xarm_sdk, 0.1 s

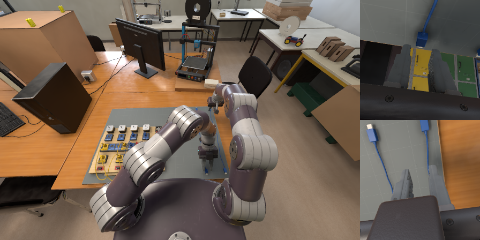R 623 -248 112, 29 0 -96, 0 -100 0, 27. L 236 -160 55, -57 -1 -82, 0 -100 1, 28. Base. Camera 18 -4 761, 62 -2 -79, -3 -100 0
right.set_servo_cartesian([623.3, -248.4, 112.0, -179.9, -16.7, -0.2])
right.set_gripper_position(240)
left.set_servo_cartesian([235.8, -160.0, 55.2, 179.2, 34.6, -0.5])
left.set_gripper_position(254)
base.move(0.0, 0.0, 0.0)

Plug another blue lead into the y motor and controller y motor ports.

right.set_servo_cartesian([623.2, -248.5, 112.0, -179.8, -16.7, -0.2])
left.set_servo_cartesian([238.0, -159.8, 45.3, 178.8, 42.7, -0.7])
